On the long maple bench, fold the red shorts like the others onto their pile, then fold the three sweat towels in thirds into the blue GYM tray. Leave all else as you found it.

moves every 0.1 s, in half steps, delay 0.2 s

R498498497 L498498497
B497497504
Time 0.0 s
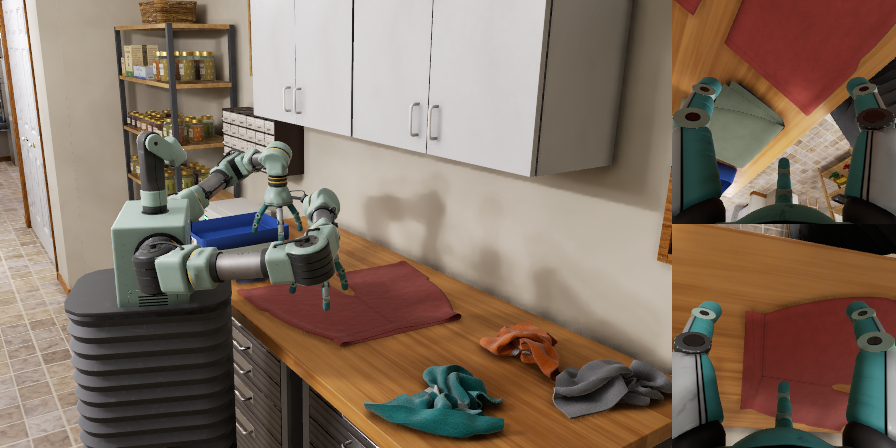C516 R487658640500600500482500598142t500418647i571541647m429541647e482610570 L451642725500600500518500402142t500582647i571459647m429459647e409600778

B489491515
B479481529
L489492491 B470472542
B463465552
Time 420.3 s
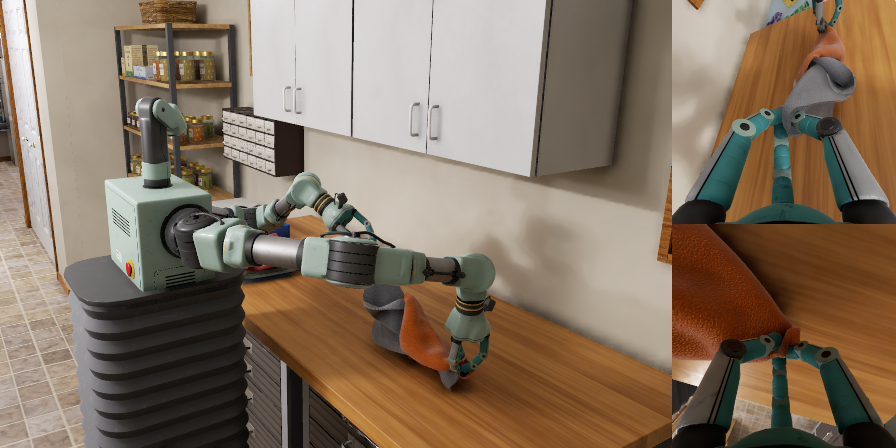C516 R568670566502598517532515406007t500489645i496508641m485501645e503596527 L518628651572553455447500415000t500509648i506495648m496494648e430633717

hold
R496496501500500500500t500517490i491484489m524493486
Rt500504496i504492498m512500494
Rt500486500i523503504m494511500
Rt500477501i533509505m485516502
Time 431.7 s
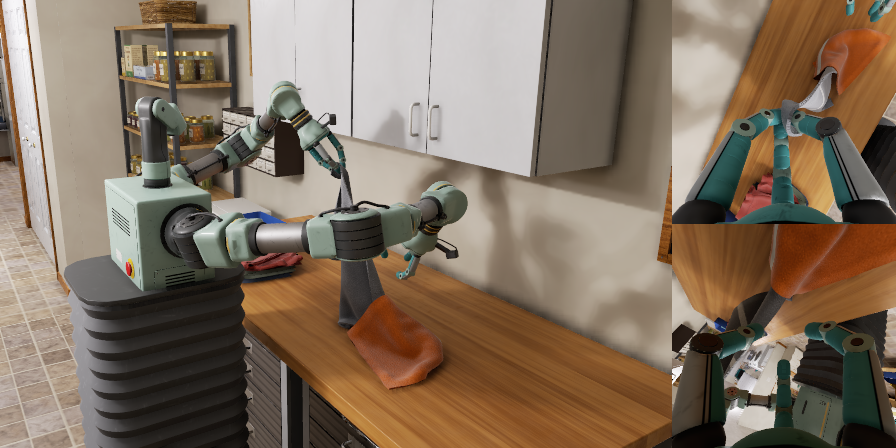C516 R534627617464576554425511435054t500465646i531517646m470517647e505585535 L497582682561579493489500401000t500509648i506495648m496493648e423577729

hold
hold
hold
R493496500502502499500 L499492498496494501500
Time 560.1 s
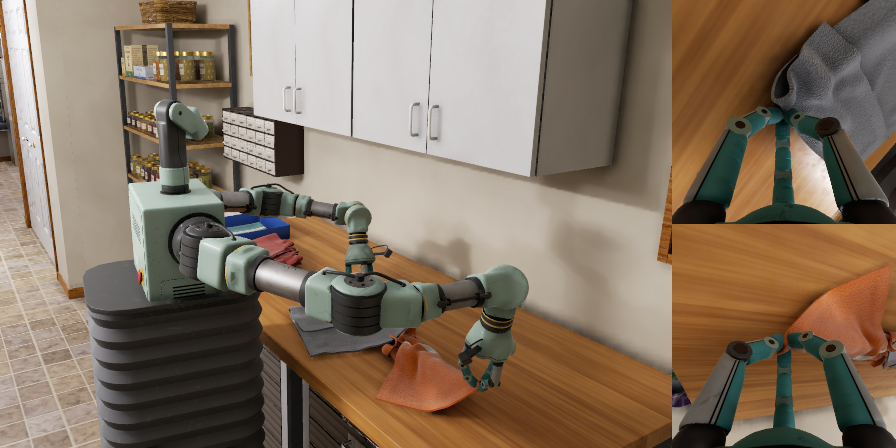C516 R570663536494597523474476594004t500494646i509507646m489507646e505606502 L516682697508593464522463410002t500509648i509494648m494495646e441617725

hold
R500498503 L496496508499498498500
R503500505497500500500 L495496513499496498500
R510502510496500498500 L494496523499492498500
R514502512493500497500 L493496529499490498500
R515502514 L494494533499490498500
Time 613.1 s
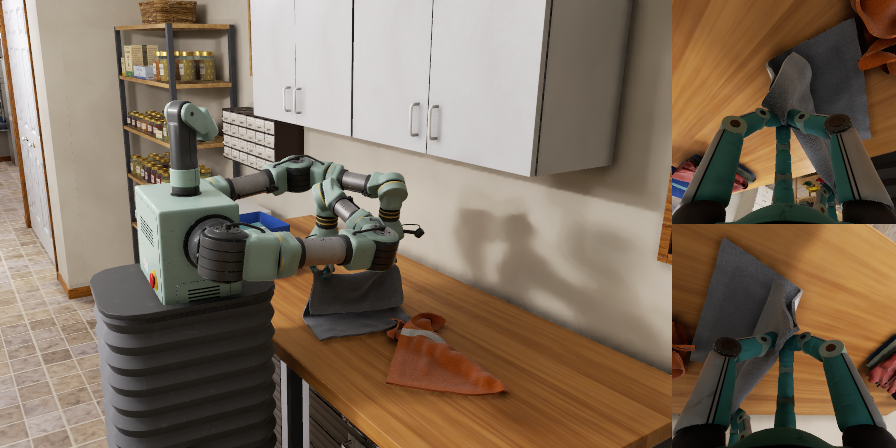C516 R488655666494599512463486592003t500486645i506504643m496506642e518611595 L531654683494599513538514408004t500511644i507494643m492494643e466589696

R461496552502492499500 L454498564500492500500 B500484483
R461498549501492502500 L457498561501492502500 B500485484
R464498547501492502500 L460496557500492500500 B500485484
R466498543500494500500 L462496553500494500500 B500486485
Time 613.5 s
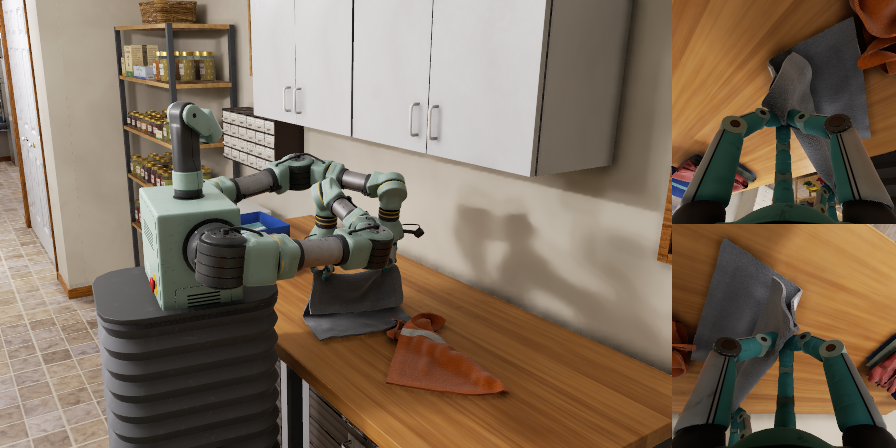C516 R487654665495599513463486592003t500486645i506504643m496506642e515610594 L531654683495599513537514408004t500511644i507494643m492494643e467588697

R470496538502494499500 L465496548500494500500 B501488487
R472496534502494499500 L469496543501494502500 B501489488
R476496532 L473498538 B500490490
R481498525500496500500 L477498530500496500500 B500492492
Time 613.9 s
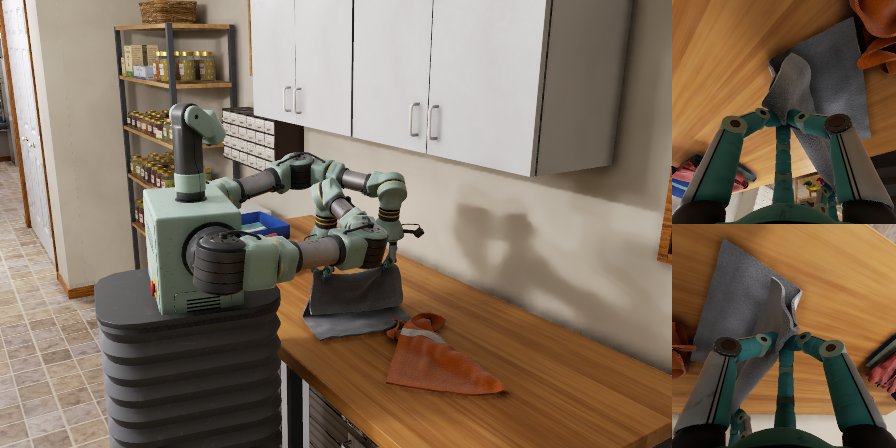C516 R487654665494599513463486592003t500486645i506504643m496506642e511609592 L531654683495599513537514408004t500511644i507494643m492494643e467587698

R483496517 L480496521 B500494493
R486496512 L486496515 B500496495
R492498506 L491498509500498500500
R497498502
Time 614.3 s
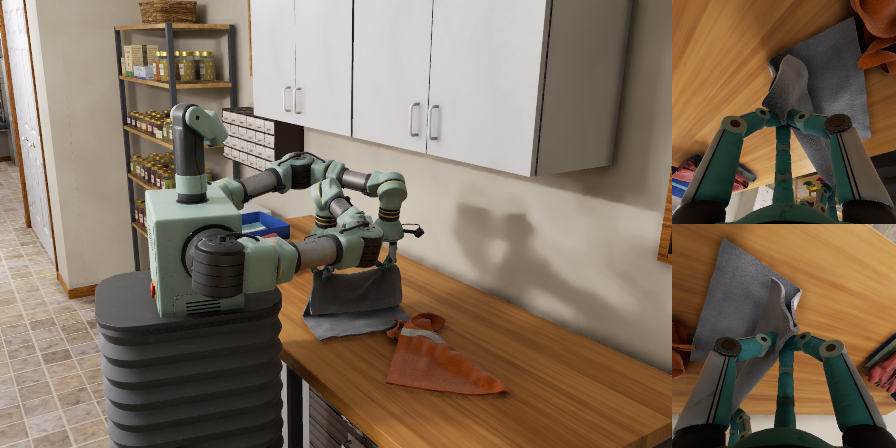C516 R487654666494599513463486592003t500486645i506504643m496506642e509608591 L531654683495599513537514408004t500511644i507494643m492494643e467587698

hold
hold
hold
hold
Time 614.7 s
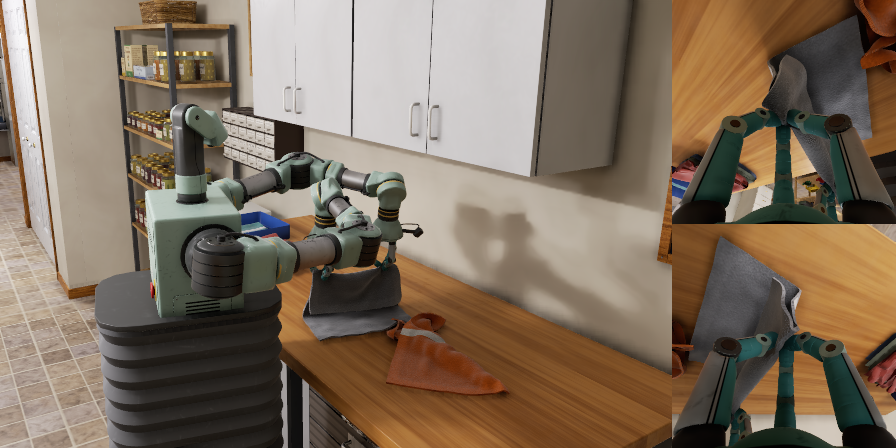C516 R487655667494599513463486592003t500486645i506504643m496506642e508608592 L530654684494599512538514408004t500511644i507494643m492494643e467587698

hold
hold
hold
hold
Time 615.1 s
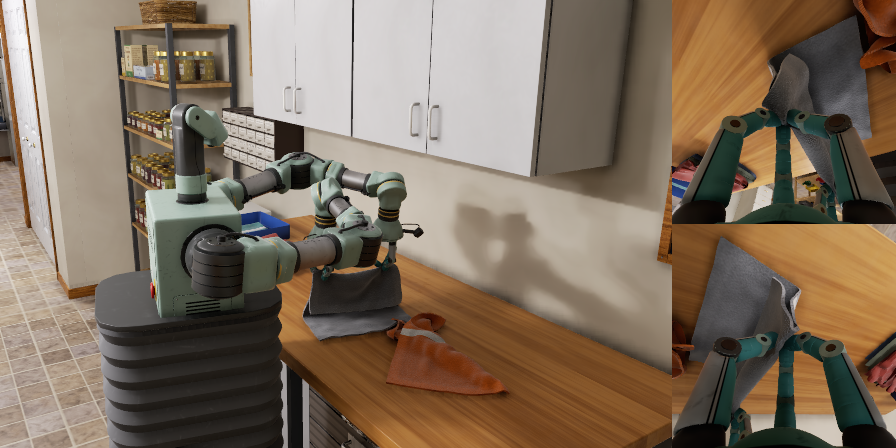C516 R487654666494599513463486592003t500486645i506504643m496506642e508608592 L531654684494599513538514408004t500511644i507494643m492494643e467587698

hold
hold
hold
hold
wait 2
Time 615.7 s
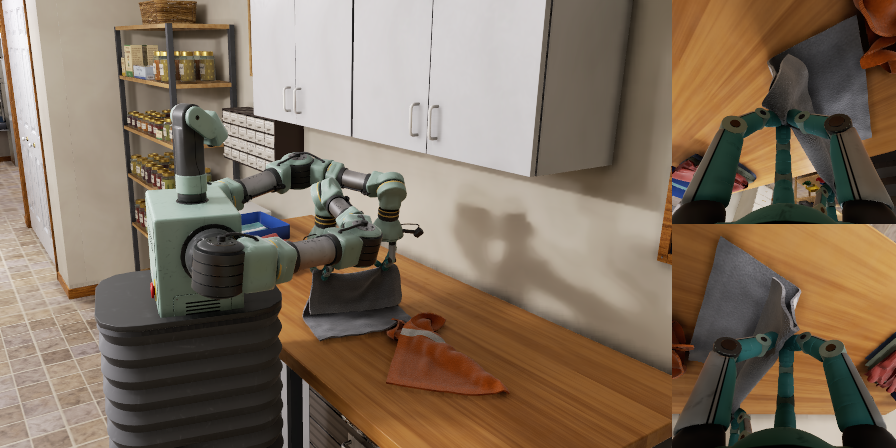C516 R487654666494599513463486592003t500486645i506504643m496506642e508608592 L531654684494599512538514408004t500511644i507494643m492494643e467587698

hold
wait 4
R498500497506500501500 L498498497506500501500
R498502497509500503500 L498500497509500503500
R499504496516500506500 L499504496517500507500
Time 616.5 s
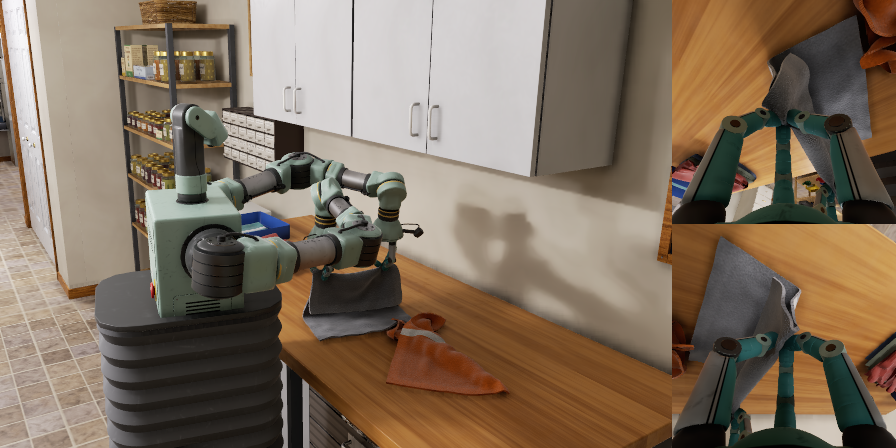C516 R487654666494599513463486592003t500486645i506504643m496506642e508608592 L531654684494599512538514408004t500511644i507494643m492494643e467587698

R500506493521500510500 L499506496521500510500
R501508494524500510500m514488488 L500508493526500509500
R501508494526500509500 L498508494526500509500
R499508496526500509500 L498508494526500509500m518512486
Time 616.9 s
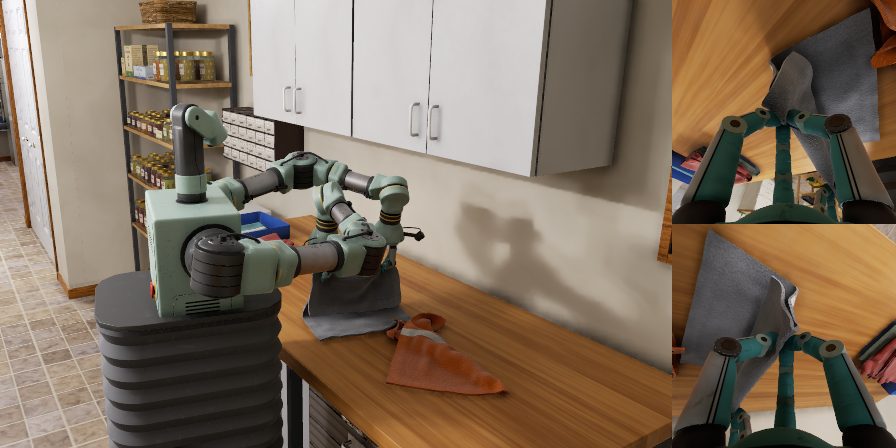C516 R487656667491597522463477590003t500486645i506504643m496506642e511613587 L530655684491597521537523410004t500511644i507494643m492494643e470586694

R497508495527500511500 L498508497526500509500
R498508497526500509500 L498508497526500509500
R499508496524500510500 L498508497524500510500
R499506496520500508500 L499506496520500508500
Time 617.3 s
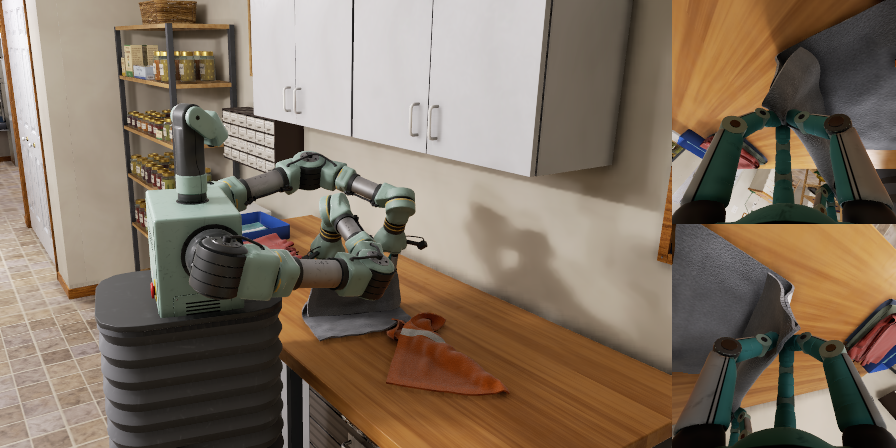C516 R487657667485591537465460585003t500486645i506505643m496506642e514624580 L530657684485592537535540415004t500511644i507494643m492494643e476585687

R499504496516500506500 L499504496516500506500
R498500497509500503500 L498500497509500503500
L496498498
hold
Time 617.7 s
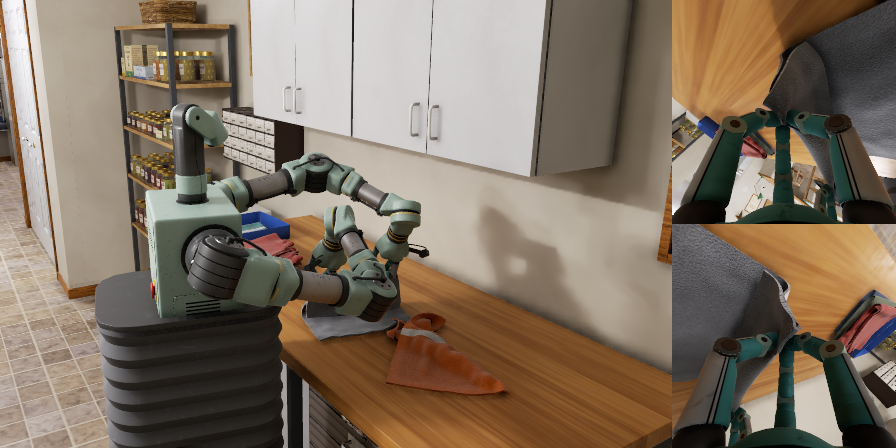C516 R487659667480585549468447578003t500486644i506505643m496506642e514633574 L531659684480585549533553422004t500511644i507494643m492494643e480585681

hold
hold
hold
hold
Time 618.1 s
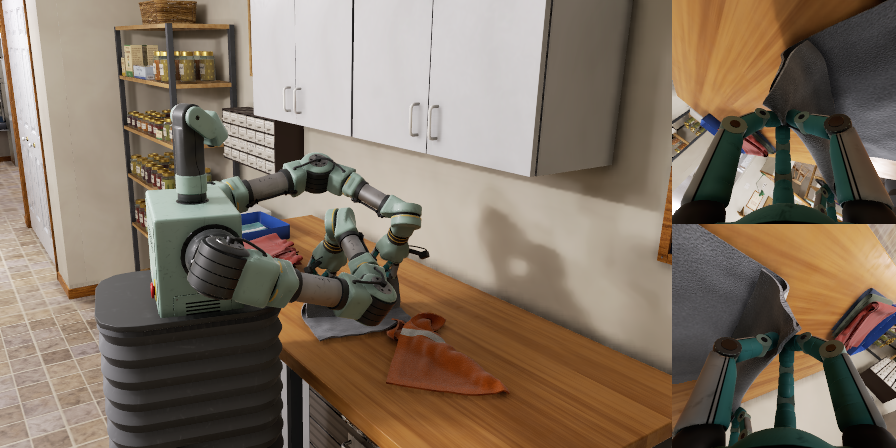C516 R487659667479584551468445577003t500486644i506505643m496506642e514634573 L530659684479584550532554423004t500511644i507494643m492494643e481585680

L499498496
L499498496
L499496496
hold
hold
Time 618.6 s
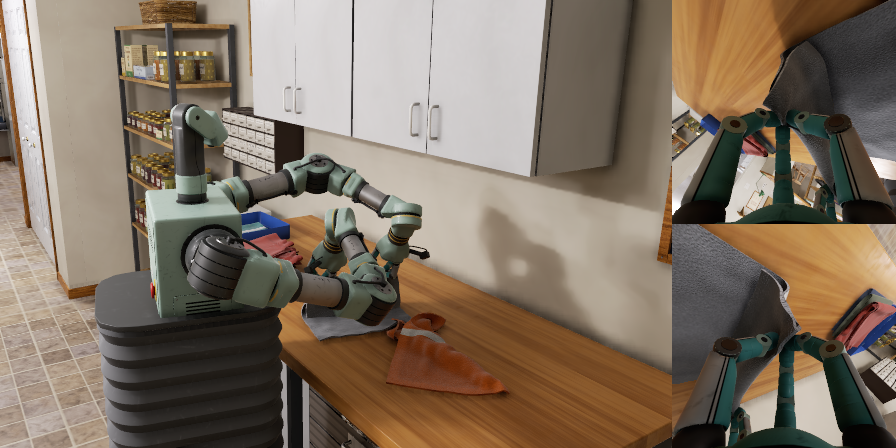C516 R487659667479584551468445578003t500486644i506505643m496506642e514634573 L531659684479584550532554423004t500511644i507494643m492494643e481585680

hold
R501500492499500498500 L500500490
R503504483496500498500 L503504483497500500500
R508508473493500497500 L507508471493500497500
R510510466492498499500 L509508464491500497500
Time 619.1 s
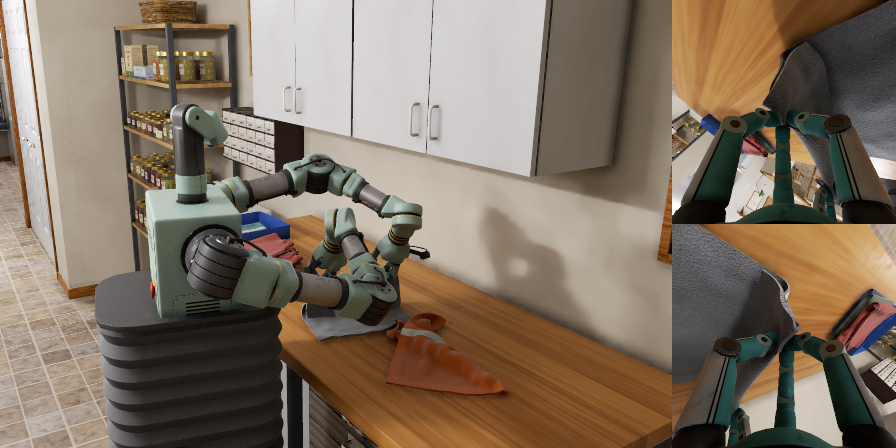C516 R487659666480584550468446578003t500486644i506505643m496506642e514634573 L531659683479584550532554422004t500511644i507494643m492494643e481585679

R511508460 L510506459
R513508459 L511506456
R512508458 L512506455503500500500
R513510459503500500500 L512508458
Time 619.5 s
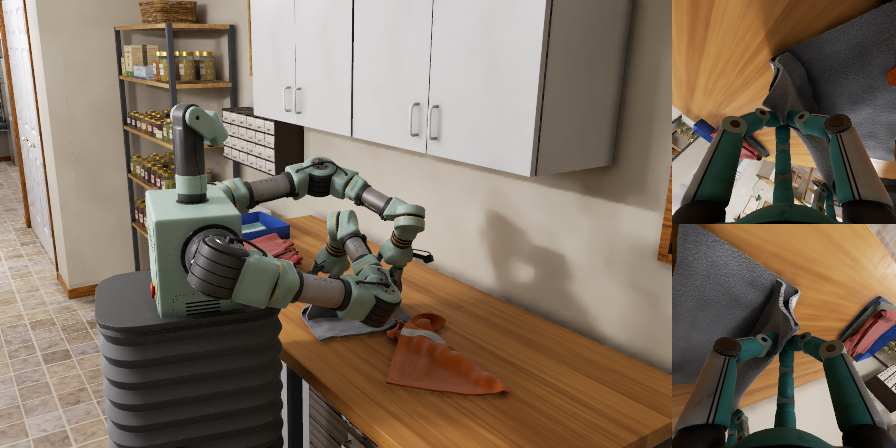C516 R489662660480586546467450580003t500486644i506505643m496506642e516634570 L533661677481587546533550420004t500511644i507494643m492494643e483587678

R511514460506500501500 L512512458507500503500
R511520463508500501500 L511518460508500501500
R509522464509500503500 L510522462509500503500
R510526466511500505500 L508524465509500503500
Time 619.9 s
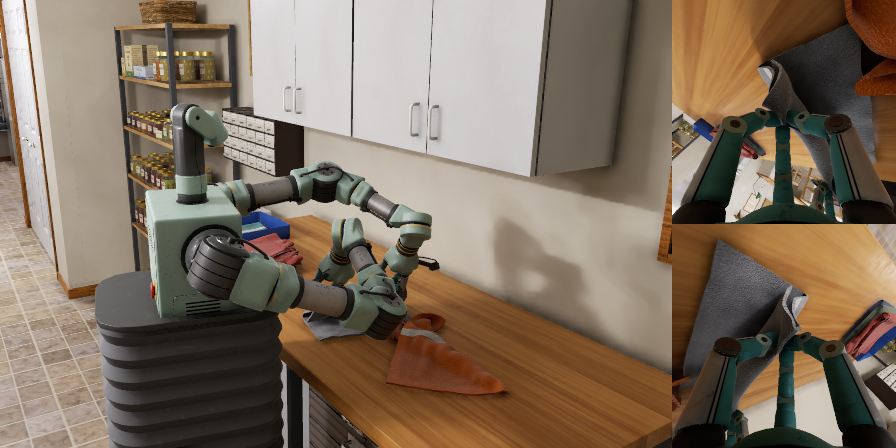C516 R492664654480586548467448579003t500486644i506505643m496506642e519637562 L536663670480585548533552421004t500511644i507494643m492494643e487589670

R509528467511500505500 L509526467511500505500
R508530470509500503500 L508528470511500505500
R506530474509500503500 L507530471509500503500
R506532477508500504500 L504532475508500501500
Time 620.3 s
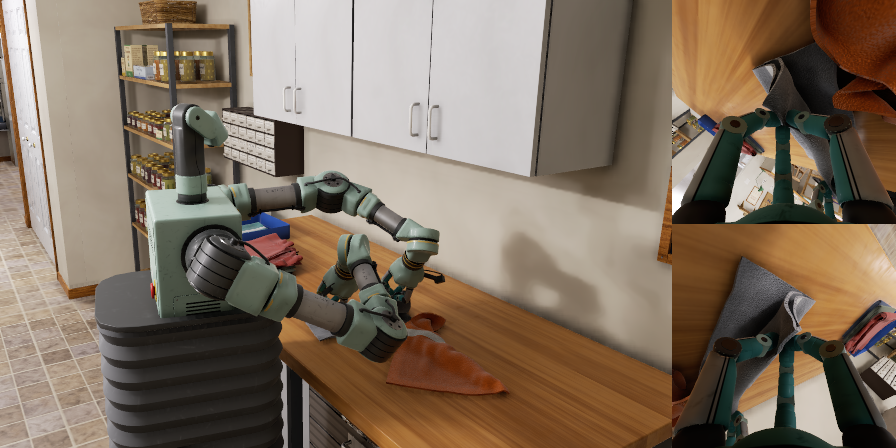C516 R494669648478582553468442575003t500486644i506505643m496506642e518644552 L538668664478582553531558424004t500511644i507494643m492494643e491594661

R503528481507500503500 L503528481506500501500
R501520487 L501520487506500501500
R501510494 L498510494
hold
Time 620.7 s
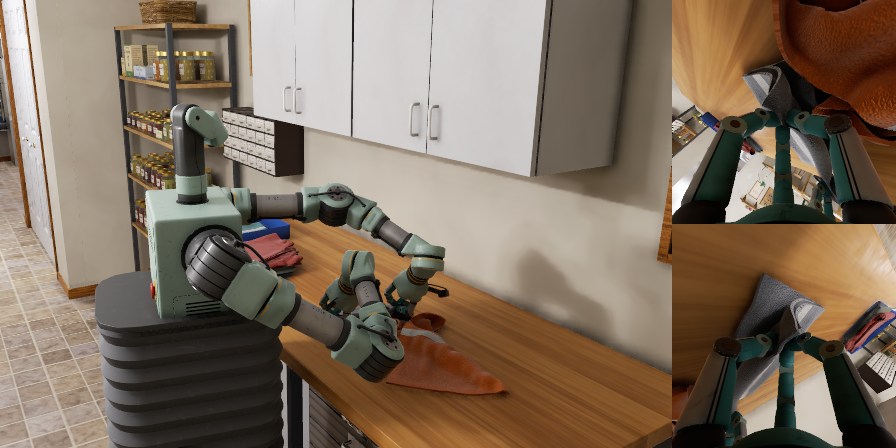C516 R496676643476578558470437572003t500486644i506505643m496506642e516651544 L540675659476578558530562428004t500511644i507494643m492494643e494600652

hold
R496498501
hold
hold
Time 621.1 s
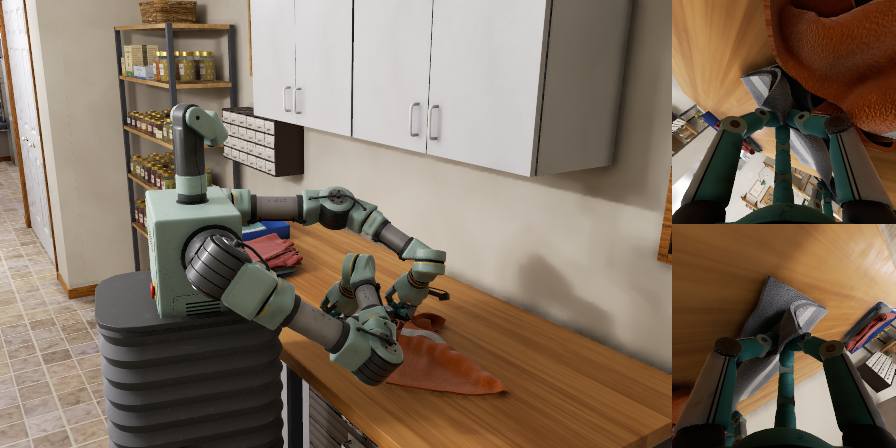C516 R496677643476578558470437572003t500486644i506505643m496506642e515652542 L540676658476577559530563429004t500511644i507494643m492494643e494602649

hold
L496496501
R497496502 L495496503
hold
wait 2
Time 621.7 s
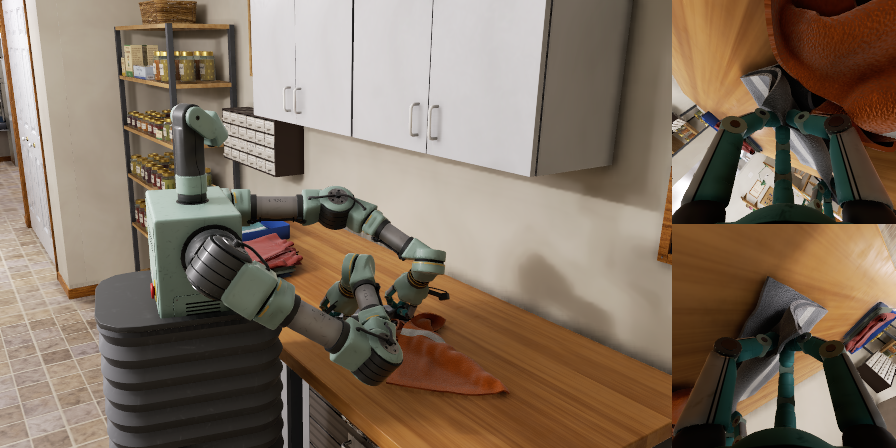C516 R496677643476578558470437572003t500486644i506505643m496506642e515652543 L540676658476577559530563429004t500511644i507494643m492494643e494602650

R498502497501500502500 L496500498
R498504494 L498504497
R500510490 L498508494498500501500
R501512487503502500500 L499510491497500500500
R500514486 L499510491
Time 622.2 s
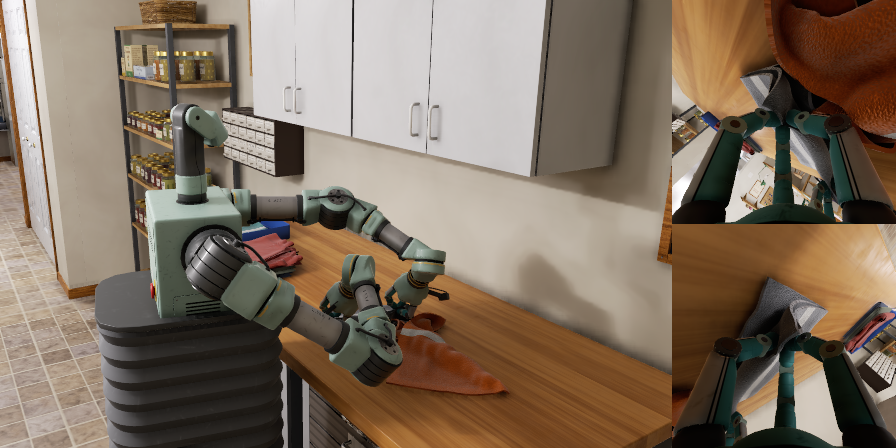C516 R496677643475578558470437572003t500486644i506505643m496506642e515653542 L540676658476577558530563429004t500511644i507494643m492494643e494602650

R498514487 L499510491
R498510490 L500510493499502498500
R499508491501500502500 L498508494
hold
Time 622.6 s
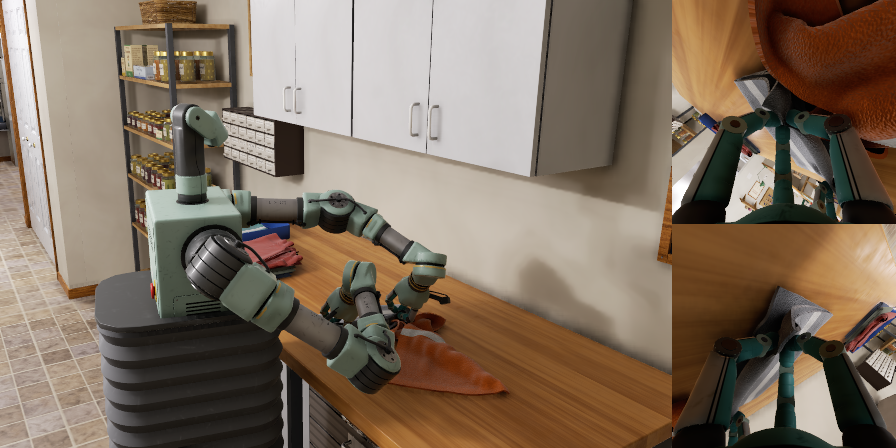C516 R496680640476577559471436571003t500486644i506505643m496506642e514655539 L541679657476578557530562428004t500511644i507494643m492494643e494604648

Ri481488486
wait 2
Rt500514492i485490488m512490490 Lt500487493i485511488m515511488
Rt500502498i498497496m499497498 Lt500499498i497504496m504504496
Rt500489501i514507502m484506503 Lt500512502i511496502m490496502
Rt500484502i520510503m478509504 Lt500516503i516493503m484493503
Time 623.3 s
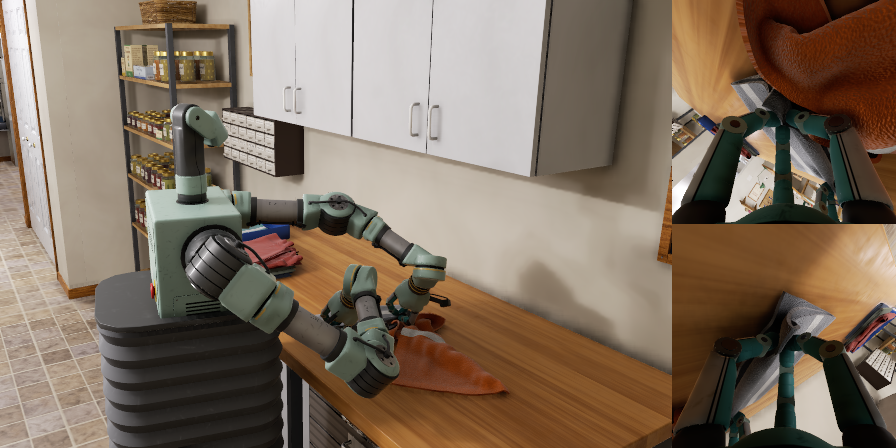C516 R496681639475576560472435571004t500486644i506505643m496507642e513656537 L541680656477579557530562427004t500511644i507494643m492494643e494605648

Rt500483503i522511504m477510505 Lt500516503i518491504m483491504
Rt500491502i512507503m487506503 Lt500511502i511494503m489494502
Ri504502501m495502501 Lt500508501i504498501m496498501
Rt500501500 L496498501498500501500
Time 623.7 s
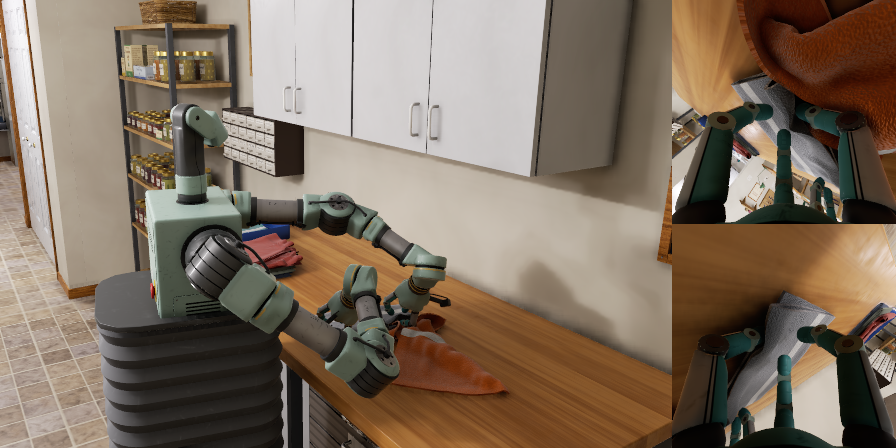C516 R496681639475576560472435571042t500470647i525514646m475514646e513656537 L541680656477579557530562427035t500526646i522487646m478487646e494605648

Rm501500500
Lt500503501
hold
Lt500502501
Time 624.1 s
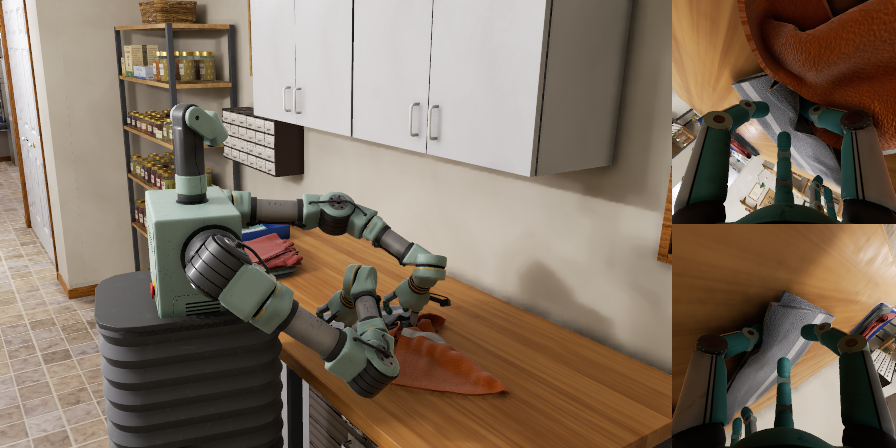C516 R496681639475576560472435571045t500470647i527515647m473515647e513656537 L541680656476579557529561427040t500529646i524486647m476486647e494605648

hold
Lt500501501
hold
hold
Lt500501501
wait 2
R502492489496500498500t500493500i506504500m494503500 L500488493498500497500t500511500i507496500m493496500
R507486478491500494500 L502478486492498496500t500515500i509495500m491495500
R509472464484500491500 L503462483485498493500t500515499
R505460458479498490500t500497500 L501452484482498491500t500510499
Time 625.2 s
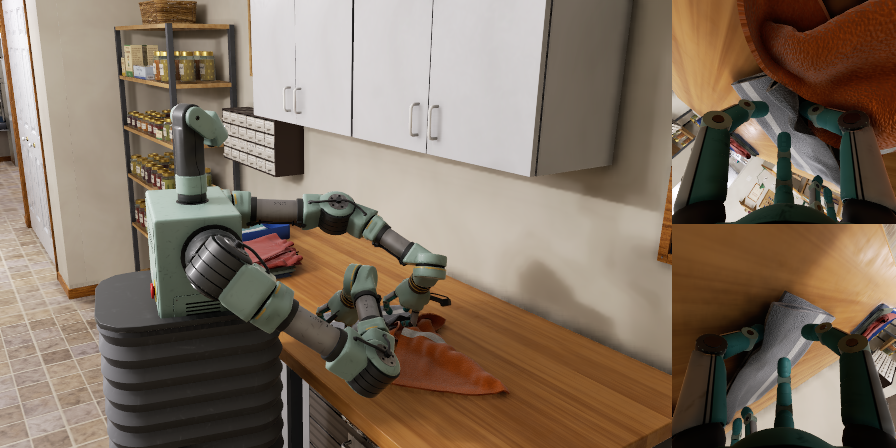C516 R497681638476577559471437572050t500467647i529516647m472517647e513656537 L541679655477580556530560426046t500532647i526485647m474485647e494605648

R502448457475498488500 L499442488479500490500e490464546
R497442461473500489500 L498438494476500490500t500497500
R496438463473500489500 L498438497476500490500t500494500
R498440462473500489500 L496440498477500492500
